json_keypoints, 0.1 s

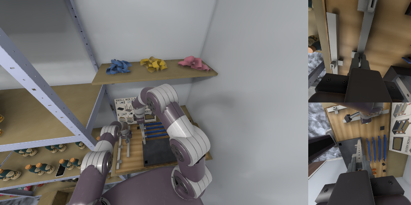R 455 -78 342, 0 -1 -100, 98 -18 0, 19. L 532 61 44, -5 1 -100, -18 -98 0, 10. Base. Camera 22 -27 979, 68 -23 -69, -32 -95 0
{"right": {"points": [455.0, -77.3, 462.1, 435.3, -74.3, 342.1, 474.0, -81.5, 342.0]}, "left": {"points": [537.8, 59.6, 163.7, 529.2, 45.7, 43.9, 534.6, 75.4, 43.8]}, "base": [0.0, 0.0, 0.000]}

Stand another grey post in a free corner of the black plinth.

{"right": {"points": [455.6, -77.0, 448.0, 445.2, -75.8, 328.1, 465.2, -79.5, 328.0]}, "left": {"points": [537.7, 59.7, 163.6, 529.9, 50.8, 43.8, 533.4, 70.7, 43.8]}}
